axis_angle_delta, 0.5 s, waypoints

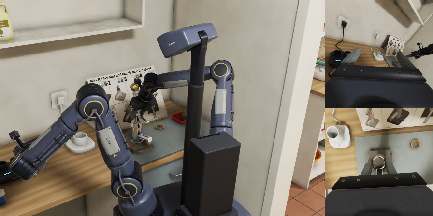R 536 -50 993, 44 8 -89, 19 -98 0, 37. L 335 448 1091, 93 -36 -7, -31 -86 40, 110. Base. Camera -1034 662 1843, 80 -43 -42, -46 -89 4

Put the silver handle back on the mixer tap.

right position: 0.1 0.0 -0.3; rotation: -0.10 0.05 -0.99 0.5; gripper: 0.0
left position: 0.0 0.0 0.0; rotation: 0.58 -0.79 -0.20 0.1
base: 0.0 0.0 0.0
